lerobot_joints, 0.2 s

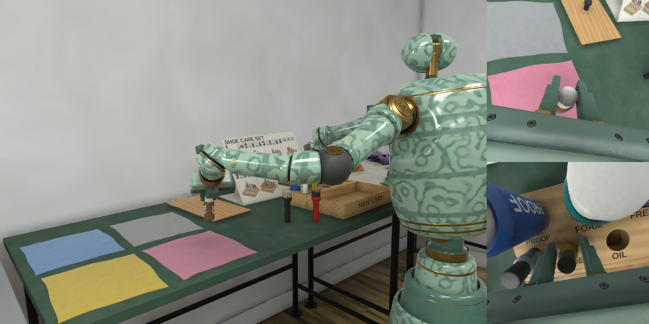R joints 88 -3 -95 75 96 -96 108, 513 81 80, 25 2 -97, 4 -100 -1, 35. L joints -26 67 49 70 137 -85 -42, 394 663 165, 69 -32 -65, -42 -91 0, 23. Torso joints 301. Base. Camera -557 1256 466, 78 -60 -18, -61 -79 -3
{"right_j1.pos": 88.1, "right_j2.pos": -2.7, "right_j3.pos": -94.8, "right_j4.pos": 75.4, "right_j5.pos": 95.6, "right_j6.pos": -95.7, "right_j7.pos": 108.1, "right_grip.pos": 32, "left_j1.pos": -25.5, "left_j2.pos": 67.1, "left_j3.pos": 49.1, "left_j4.pos": 70.2, "left_j5.pos": 137.5, "left_j6.pos": -85.4, "left_j7.pos": -41.9, "left_grip.pos": 21, "t1.pos": 301.3, "forward.pos": 0.0, "left.pos": 0.0, "turn_left.pos": 0.0}

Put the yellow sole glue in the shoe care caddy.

{"right_j1.pos": 90.9, "right_j2.pos": -1.9, "right_j3.pos": -94.0, "right_j4.pos": 78.7, "right_j5.pos": 99.1, "right_j6.pos": -98.4, "right_j7.pos": 111.0, "right_grip.pos": 32, "left_j1.pos": -25.5, "left_j2.pos": 67.1, "left_j3.pos": 49.2, "left_j4.pos": 70.2, "left_j5.pos": 137.4, "left_j6.pos": -85.5, "left_j7.pos": -41.9, "left_grip.pos": 17, "t1.pos": 301.4, "forward.pos": 0.1, "left.pos": 0.1, "turn_left.pos": 0.0}
